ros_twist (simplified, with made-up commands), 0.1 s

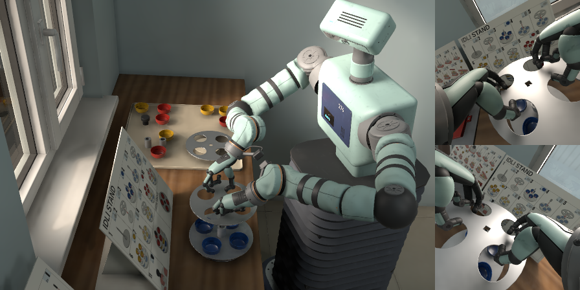R 505 103 157, 3 33 -94, 100 -3 2, 18, tips 15 18 91, 14 58 92, 5 37 53. L 505 188 158, 1 -35 -94, -100 2 -2, 17, tips 14 -18 91, 14 -59 92, 5 -38 53. Base. Camera 842 1094 1070, -25 -77 -58, -96 28 5

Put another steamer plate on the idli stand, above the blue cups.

right_twist: {linear: {x: 0.004, y: 0.003, z: -0.030}, angular: {x: 0.00, y: 0.00, z: 0.00}}
right_gripper: {position: 0.003}
right_thumb: {thumb_x: 0.000, thumb_y: 0.000, thumb_z: 0.000}
right_index: {index_x: 0.000, index_y: 0.000, index_z: 0.000}
right_middle: {middle_x: 0.000, middle_y: 0.000, middle_z: 0.000}
left_twist: {linear: {x: 0.003, y: 0.003, z: -0.037}, angular: {x: 0.00, y: 0.00, z: 0.00}}
left_gripper: {position: 0.002}
left_thumb: {thumb_x: 0.000, thumb_y: 0.000, thumb_z: 0.000}
left_index: {index_x: 0.000, index_y: 0.000, index_z: 0.000}
left_middle: {middle_x: 0.000, middle_y: 0.000, middle_z: 0.000}
cmd_vel: {linear: {x: 0.000, y: 0.000}, angular: {z: 0.00}}
